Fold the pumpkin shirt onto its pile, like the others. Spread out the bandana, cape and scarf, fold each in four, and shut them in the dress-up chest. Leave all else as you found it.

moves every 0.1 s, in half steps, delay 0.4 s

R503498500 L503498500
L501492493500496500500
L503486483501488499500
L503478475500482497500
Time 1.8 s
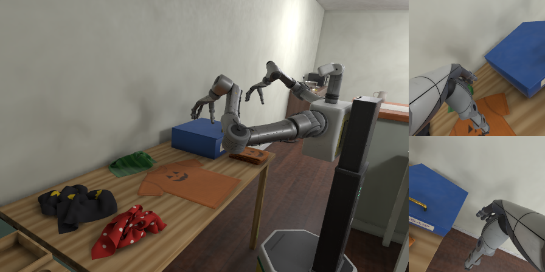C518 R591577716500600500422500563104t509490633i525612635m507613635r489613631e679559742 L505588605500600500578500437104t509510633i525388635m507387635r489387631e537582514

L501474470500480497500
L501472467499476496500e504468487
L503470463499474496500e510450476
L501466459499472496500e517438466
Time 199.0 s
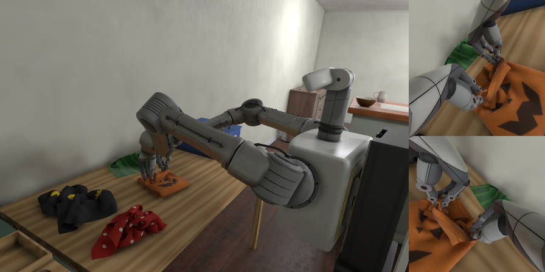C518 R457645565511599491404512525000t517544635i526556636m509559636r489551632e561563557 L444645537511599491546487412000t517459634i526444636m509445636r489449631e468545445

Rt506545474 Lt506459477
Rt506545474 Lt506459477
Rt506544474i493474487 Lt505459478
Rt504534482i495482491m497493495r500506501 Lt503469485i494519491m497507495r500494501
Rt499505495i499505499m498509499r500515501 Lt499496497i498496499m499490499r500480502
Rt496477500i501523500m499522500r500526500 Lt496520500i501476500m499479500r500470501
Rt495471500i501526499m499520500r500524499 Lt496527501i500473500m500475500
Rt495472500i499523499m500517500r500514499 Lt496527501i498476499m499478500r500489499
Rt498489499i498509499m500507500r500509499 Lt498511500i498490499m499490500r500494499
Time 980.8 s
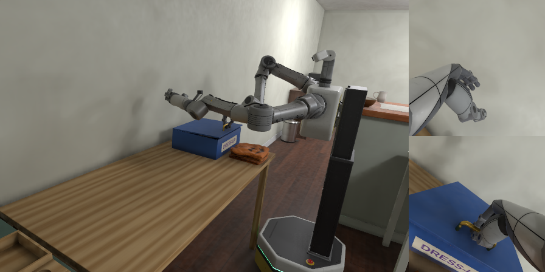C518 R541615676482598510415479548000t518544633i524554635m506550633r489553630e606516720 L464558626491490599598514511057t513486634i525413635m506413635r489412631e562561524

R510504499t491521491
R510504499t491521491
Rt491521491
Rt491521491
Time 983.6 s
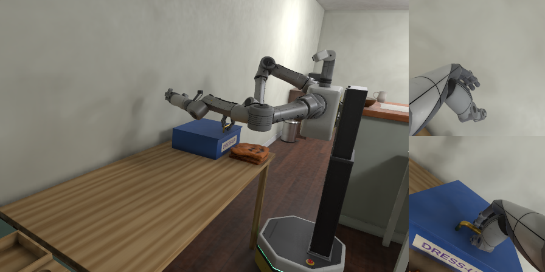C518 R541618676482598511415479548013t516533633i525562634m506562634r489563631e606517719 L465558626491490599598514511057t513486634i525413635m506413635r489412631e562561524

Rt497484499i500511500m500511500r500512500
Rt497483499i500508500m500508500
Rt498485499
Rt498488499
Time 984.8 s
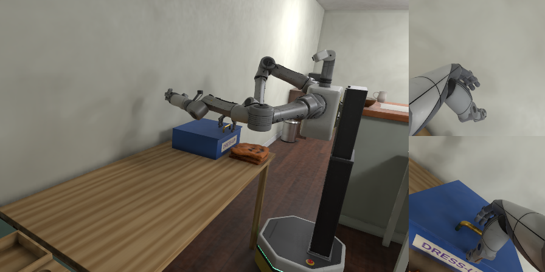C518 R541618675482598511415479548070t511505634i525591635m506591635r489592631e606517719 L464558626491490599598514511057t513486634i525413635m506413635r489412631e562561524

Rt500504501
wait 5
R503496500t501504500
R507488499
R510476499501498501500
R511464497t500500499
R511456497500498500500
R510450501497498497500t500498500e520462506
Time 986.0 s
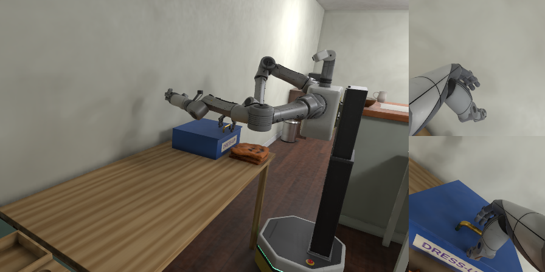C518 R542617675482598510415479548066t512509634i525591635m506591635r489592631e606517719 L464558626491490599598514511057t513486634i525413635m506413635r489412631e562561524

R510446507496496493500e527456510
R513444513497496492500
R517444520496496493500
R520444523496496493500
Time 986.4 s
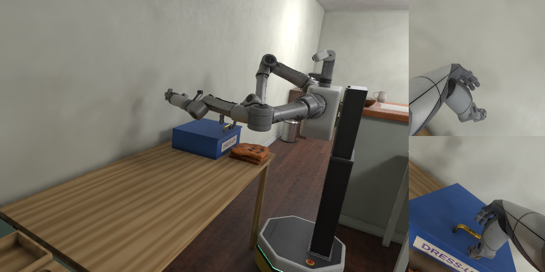C518 R543611675482598511414479547064t512511634i525591635m506591635r489592631e608513720 L464558626491490599598514511057t513486634i525413635m506413635r489412631e562561524

R520448525494496492500 L504496501
R521452524497494492500e540464525
R523456525497494492500e540466522
R526456525496494493500e541470524
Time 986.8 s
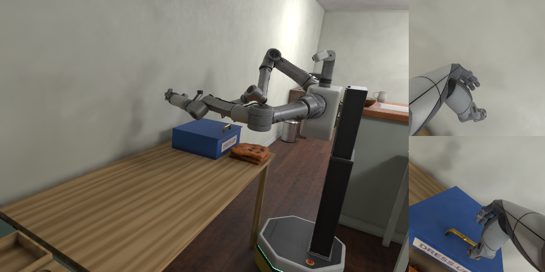C518 R545600677486599508412484545065t512510634i525591635m506591635r489592631e615503724 L464558626491490599598514511057t513486634i525413635m506413635r489412631e562561524

R528458528496494493500
R531460531497494494500
R534464534499496493500
R533466532499496493500
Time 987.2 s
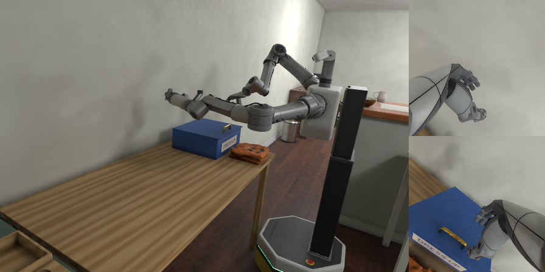C518 R549590682492600504410491542065t512510634i525591635m506591635r489592631e624495731 L464558626491490599598514511057t513486634i525413635m506413635r489412631e562561524

R530472530497496494500
R526480525499496496500
R520486520499496496500
R513490510
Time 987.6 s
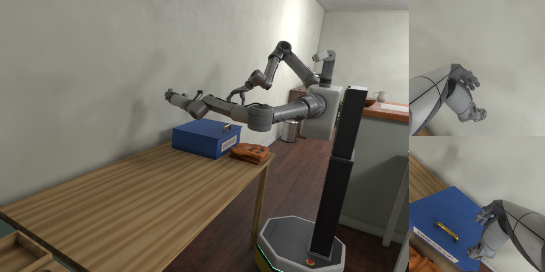C518 R556582688496600502408496538065t512510634i525591635m506591635r489592631e634490738 L464558626491490599598514511057t513486634i525413635m506413635r489412631e562561524

hold
hold
hold
hold
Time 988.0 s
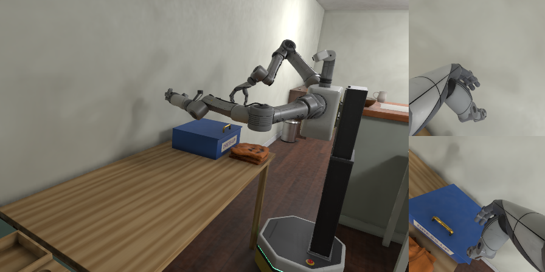C518 R561578693500600500406500535065t512510634i525591635m506591635r489592631e642488743 L464558626491490599598514511057t513486634i525413635m506413635r489412631e562561524

hold
R501500501
R499500501
hold
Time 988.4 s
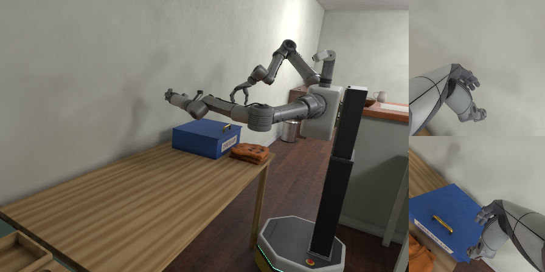C518 R561577693500600500406500535065t512510634i525591635m506591635r489592631e642487743 L464558626491490599598514511057t513486634i525413635m506413635r489412631e562561524

hold
hold
hold
hold
hold
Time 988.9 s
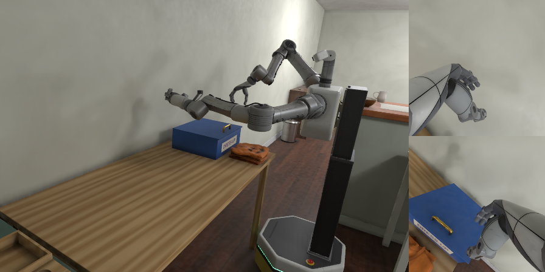C518 R560577694500600500406500535065t512510634i525591635m506591635r489592631e642488743 L464558626491490599598514511057t513486634i525413635m506413635r489412631e562561524

hold
hold
hold
hold
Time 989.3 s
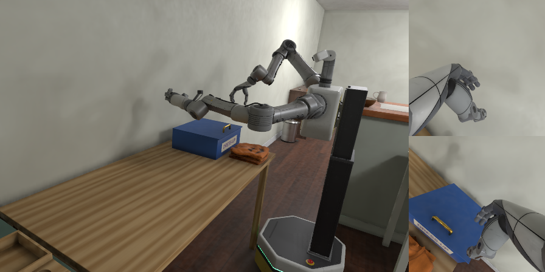C518 R560577694500600500406500535065t512510634i525591635m506591635r489592631e642488743 L464558626491490599598514511057t513486634i525413635m506413635r489412631e562561524

hold
hold
hold
hold
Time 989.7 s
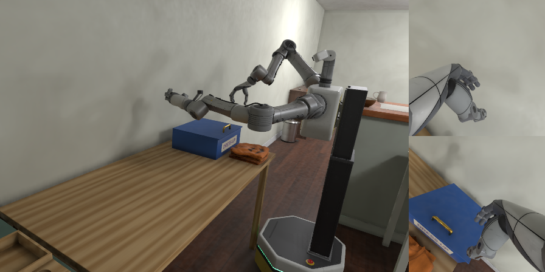C518 R560577694500600500406500535065t512510634i525591635m506591635r489592631e642488743 L464558626491490599598514511057t513486634i525413635m506413635r489412631e562561524

done
